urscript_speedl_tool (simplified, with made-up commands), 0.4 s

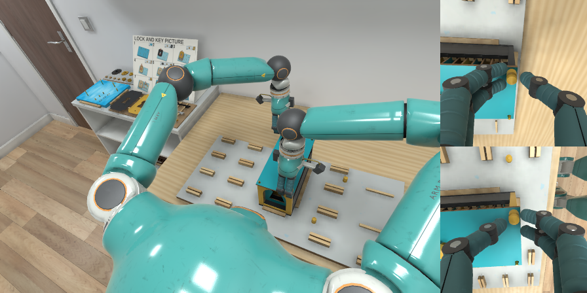R 99 629 431, -1 100 -1, -48 -2 -88, 16, tips 0 -17 145, 12 16 147, -12 16 147. L 124 629 682, 8 100 0, 47 -3 88, 16, tips 0 17 145, 12 -16 146, -12 -16 147. Base. Camera 798, -11 71 70, 99 16 0

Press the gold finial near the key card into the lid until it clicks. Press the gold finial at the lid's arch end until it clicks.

right: speedl(in_tool([0.006, 0.023, -0.031, 0.62, 0.02, -0.01]), a=5)
right: rq_move(223)
right: set_thumb([0.000, 0.000, 0.000])
right: set_index([0.000, 0.000, 0.000])
right: set_middle([0.000, 0.000, 0.000])
left: speedl(in_tool([-0.006, -0.023, -0.032, -0.52, 0.13, 0.03]), a=5)
left: rq_move(224)
left: set_thumb([0.000, 0.000, 0.000])
left: set_index([0.000, 0.000, 0.000])
left: set_middle([0.000, 0.000, 0.000])
set_base([0.000, 0.000, 0.000])
